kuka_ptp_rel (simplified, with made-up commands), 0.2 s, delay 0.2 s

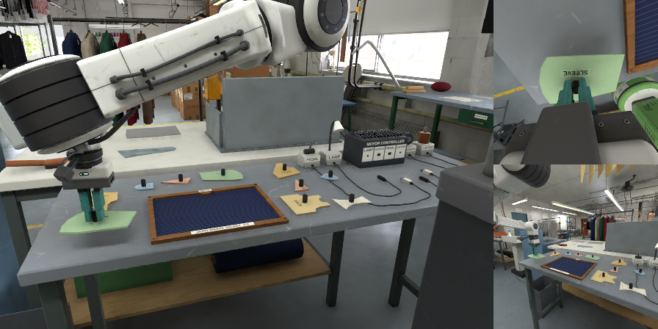R joints -107 73 103 95 -72 -79 20, 583 367 935, 0 0 -100, -20 -98 0, 14. Torso joints 547. Base. Camera -170 281 1295, 88 -33 -33, -35 -94 1

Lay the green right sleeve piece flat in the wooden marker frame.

PTP_REL {A1 1.13, A2 1.31, A3 2.33, A4 4.68, A5 0.89, A6 1.36, A7 16.38}
GRIP(0.2)
